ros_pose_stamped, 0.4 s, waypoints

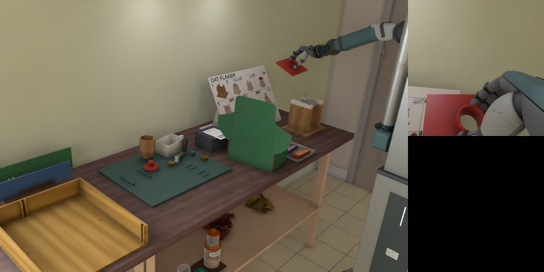R 141 782 1146, -24 55 -80, 53 77 37, 41, tips 15 18 124, 21 75 126, 4 74 125. Base. Camera -1576 -422 1613, 62 67 -40, 74 -67 5
pose: {position: {x: 0.1413, y: 0.7822, z: 1.1465}, orientation: {x: -0.233, y: -0.920, z: -0.249, w: 0.192}}
gripper: {position: 0.0412}
thumb: {thumb_x: 0.0151, thumb_y: 0.0180, thumb_z: 0.1243}
index: {index_x: 0.0211, index_y: 0.0746, index_z: 0.1257}
middle: {middle_x: 0.0039, middle_y: 0.0738, middle_z: 0.1254}
base: {forward: 0.0000, left: 0.0000, turn_left: 0.000}

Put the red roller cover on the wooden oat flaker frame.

pose: {position: {x: 0.1404, y: 0.7817, z: 1.1468}, orientation: {x: -0.233, y: -0.920, z: -0.249, w: 0.191}}
gripper: {position: 0.0263}
thumb: {thumb_x: 0.0158, thumb_y: 0.0327, thumb_z: 0.1215}
index: {index_x: 0.0201, index_y: 0.0646, index_z: 0.1237}
middle: {middle_x: 0.0042, middle_y: 0.0687, middle_z: 0.1235}
base: {forward: 0.0593, left: 0.0001, turn_left: 0.004}
